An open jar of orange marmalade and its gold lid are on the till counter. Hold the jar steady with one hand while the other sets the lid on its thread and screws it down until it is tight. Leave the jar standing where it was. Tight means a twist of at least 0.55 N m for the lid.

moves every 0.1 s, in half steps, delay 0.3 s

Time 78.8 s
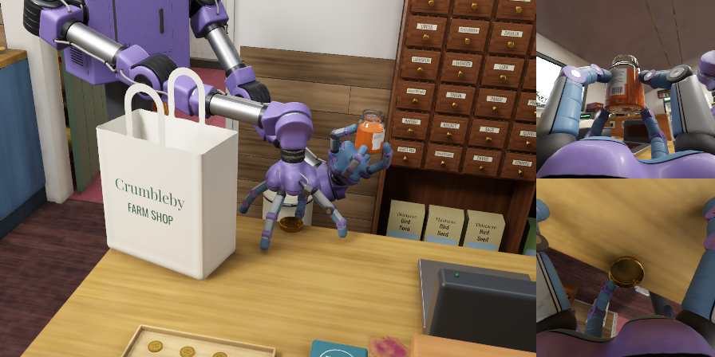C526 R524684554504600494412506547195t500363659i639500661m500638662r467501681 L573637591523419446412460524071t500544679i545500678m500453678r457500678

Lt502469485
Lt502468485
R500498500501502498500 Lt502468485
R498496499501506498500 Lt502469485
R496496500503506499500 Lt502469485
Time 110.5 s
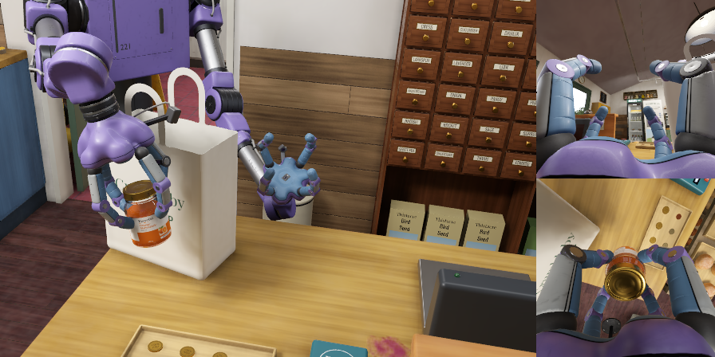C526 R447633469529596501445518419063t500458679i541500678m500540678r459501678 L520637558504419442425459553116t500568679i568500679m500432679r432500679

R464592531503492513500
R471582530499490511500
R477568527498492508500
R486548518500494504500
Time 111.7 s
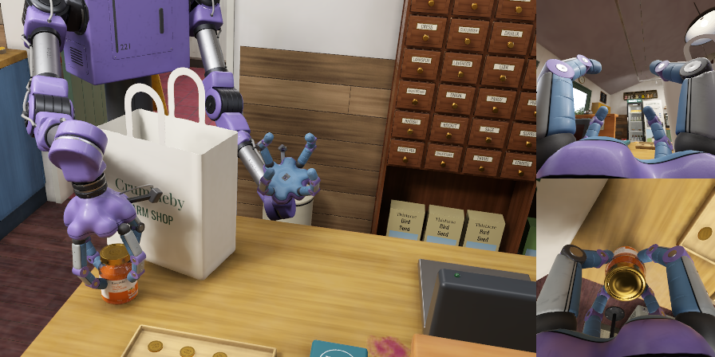C526 R434667479516599505449512415062t500458679i542500679m500540678r459500678 L520637558504419442425459553116t500568679i568500679m500432679r432500679

Rt500504499i495500499m500495499r505500499
Rt500498500i501500500m500502500r499500500
R499504502t500497500i503500500m500504500r497500500
R499500502500498500500t500493499i507500499m500508500r492500500
R500492500500496500500t500480499i520501499m499522500r478500500
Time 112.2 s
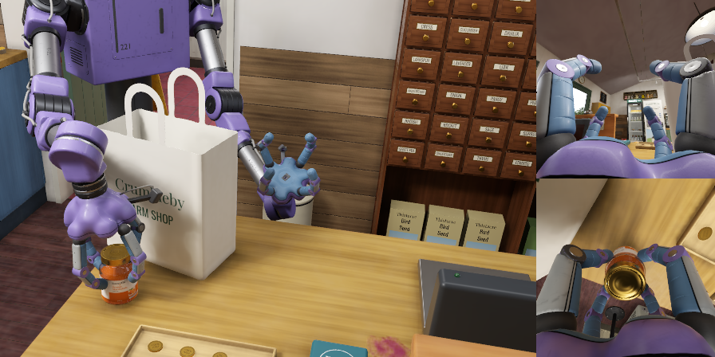C526 R434667479516599505449512415067t500455680i544499679m501542678r458500679 L520637558504419442425459553116t500568679i568500679m500432679r432500679

R500476500498492499500i520501499r479500500
R498460499498488499500t500489500i513501500m499514500r486500500
R498444499499484502500m500505500
R498430499499480502500
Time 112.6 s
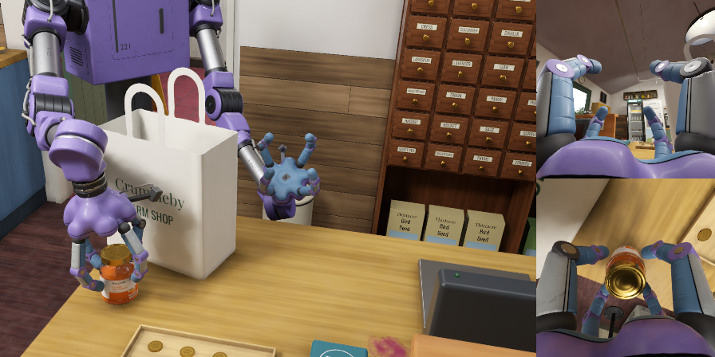C526 R434665479516599505452512413100t500439679i559500679m500558679r441500679 L520637558504419442425459553116t500568679i568500679m500432679r432500679

R500422500498476499500
R498418499498474499500
R498424499500476500500
R498434499499478502500
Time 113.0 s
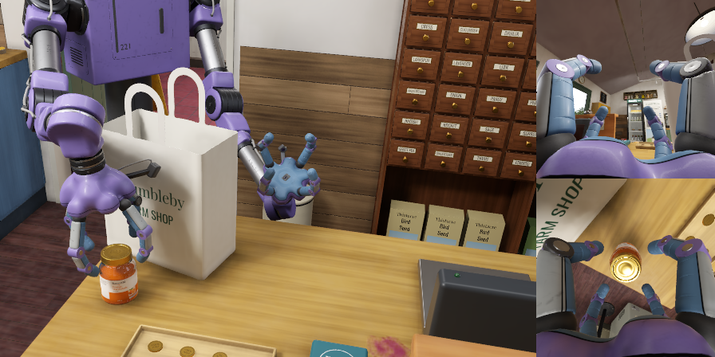C526 R433651479515599506465511407107t500436679i564500679m500563679r436500679 L520637558504419442425459553116t500568679i568500679m500432679r432500679

R498454499499484502500
R498470499500490500500
hold
R500496500
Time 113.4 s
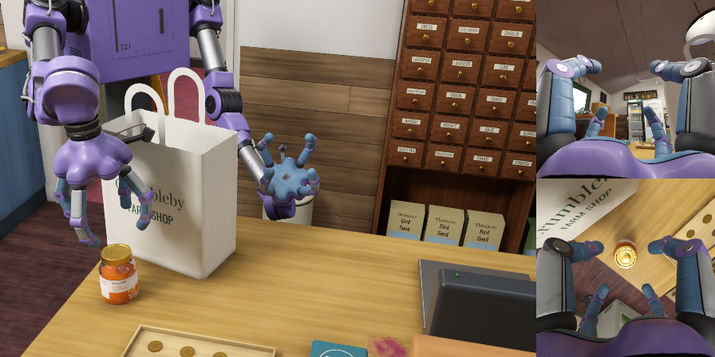C526 R433637479514599507480509402107t500436679i564500679m500563679r436500679 L520637558504419442425459553116t500568679i568500679m500432679r432500679

R502500501500500500500
R500500500
hold
hold
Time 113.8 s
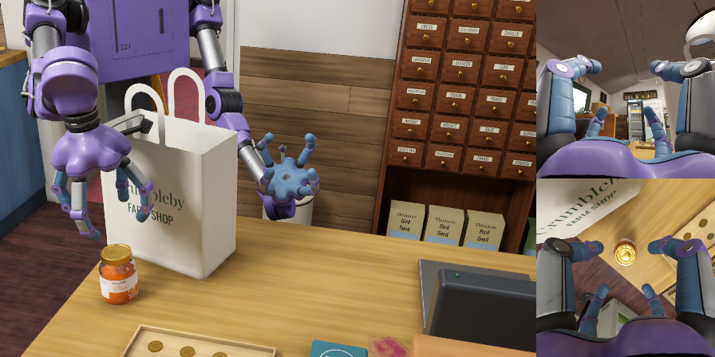C526 R433635479514599507482509402107t500436679i564500679m500563679r436500679 L520637558504419442425459553116t500568679i568500679m500432679r432500679

hold
hold
hold
hold
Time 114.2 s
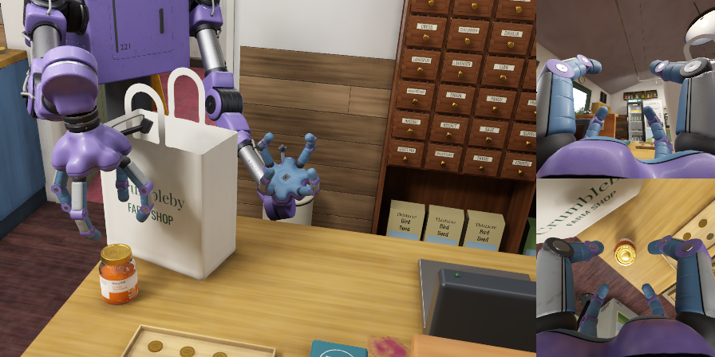C526 R433635479514599507482509402107t500436679i564500679m500563679r436500679 L520637558504419442425459553116t500568679i568500679m500432679r432500679

hold
hold
hold
hold
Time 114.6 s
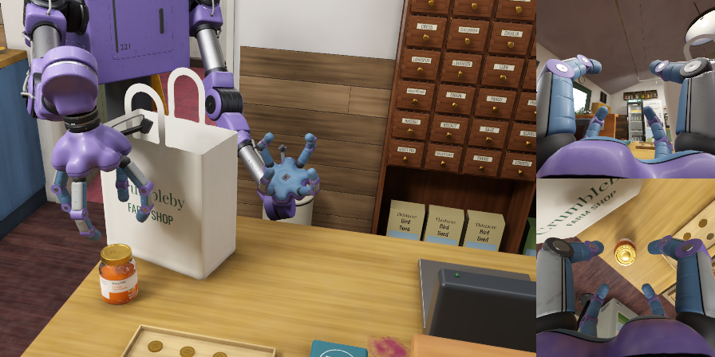C526 R433635478514599507482509402107t500436679i564500679m500563679r436500679 L520637558504419442425459553116t500568679i568500679m500432679r432500679

done
